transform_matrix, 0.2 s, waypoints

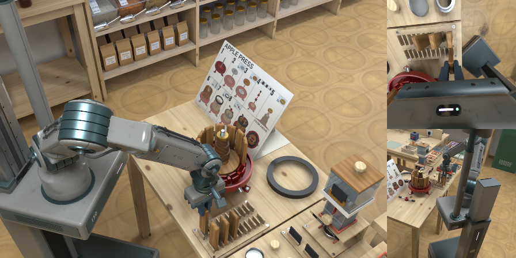R 494 22 925, 0 0 -100, -68 -73 0, 11. Base. Camera 647 -653 1936, -19 69 -70, 97 26 0
matrix: 0.735 -0.678 -0.001 0.494 -0.679 -0.735 0.000 0.022 0.000 0.001 -1.000 0.925; gripper: 0.011
base: 0.000 0.000 0.000

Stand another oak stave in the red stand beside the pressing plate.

matrix: 0.734 -0.680 0.003 0.498 -0.680 -0.734 0.003 0.036 0.000 -0.005 -1.000 0.969; gripper: 0.000
base: 0.000 0.000 -0.001
